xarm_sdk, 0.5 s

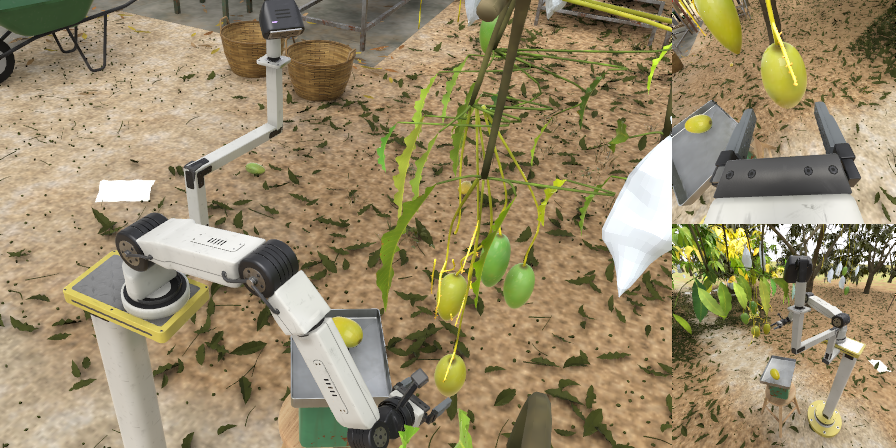R 678 102 617, 28 93 -22, 95 -30 -5, 68. Camera 862 -744 1618, -35 73 -59, 89 45 3
arm.set_servo_cartesian([678.2, 102.2, 616.7, -167.8, -77.2, 60.7])
arm.set_gripper_position(850)

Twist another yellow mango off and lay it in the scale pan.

arm.set_servo_cartesian([680.8, 101.5, 619.1, -171.0, -78.0, 63.7])
